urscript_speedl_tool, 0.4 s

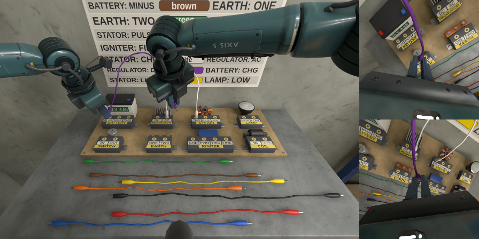R -17 283 414, 4 93 38, 79 -26 55, 10. L -230 325 418, 8 94 32, 66 19 -73, 10. Base. Head 0 40. Camera 467, 0 64 76, 100 0 0

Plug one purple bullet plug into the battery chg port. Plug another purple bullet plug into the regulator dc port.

speedl(in_tool([0.163, -0.025, 0.068, -0.01, 0.45, 0.56]), a=5) # right
rq_move(255) # right
speedl(in_tool([0.099, -0.084, 0.052, 0.01, 0.51, -0.41]), a=5) # left
rq_move(255) # left
set_base([0.000, 0.000, 0.000])
set_head([0.00, 0.00])
